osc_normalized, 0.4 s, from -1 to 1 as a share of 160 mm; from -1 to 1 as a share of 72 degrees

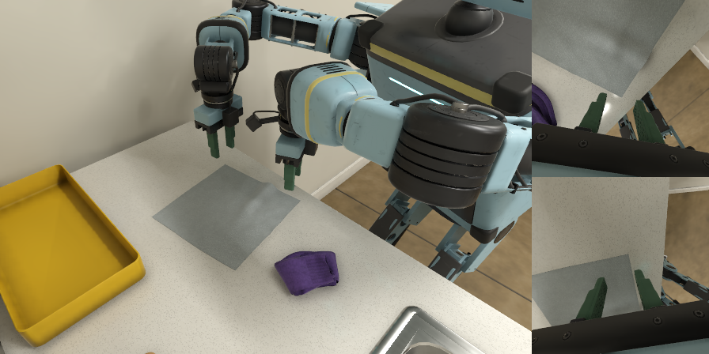R 457 -276 984, 0 0 -100, -91 -42 0, 43. L 367 -100 982, 0 0 -100, -74 -67 0, 42. Base. Camera 694 385 1463, -36 -68 -64, -88 47 0

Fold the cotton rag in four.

[0.005, -0.004, -0.290, -0.001, 0.002, -0.028, 0.22, 0.039, 0.013, -0.287, 0.002, 0.001, -0.025, 0.23, 0.000, 0.000, 0.000]
